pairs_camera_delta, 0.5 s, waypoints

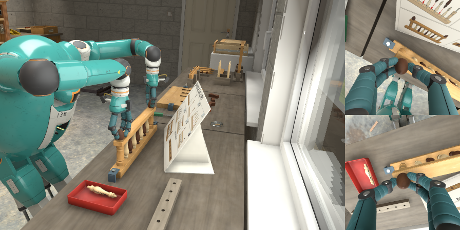R -189 68 1057, -6 94 34, 43 -29 86, 19, tips 0 -19 145, 12 17 146, -12 17 146. L -101 -56 1406, -6 94 35, 28 35 -89, 19, tips 0 18 145, 12 -17 146, -12 -19 146. Base. Camera 594, 6 -94 -35

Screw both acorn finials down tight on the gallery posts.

R: position x=-1 y=-1 z=+1 rotation rx=-4.0 ry=+61.5 rz=+22.6 grip=-15 thumb thumb_x=+0 thumb_y=+24 thumb_z=-12 index index_x=+0 index_y=-17 index_z=-7 middle middle_x=+0 middle_y=-17 middle_z=-7 | L: position x=-3 y=-2 z=+0 rotation rx=-3.6 ry=+61.7 rz=+22.8 grip=-15 thumb thumb_x=+0 thumb_y=-24 thumb_z=-12 index index_x=+0 index_y=+17 index_z=-7 middle middle_x=+0 middle_y=+19 middle_z=-7 | base forward=+0 left=+0 turn_left=+0.0
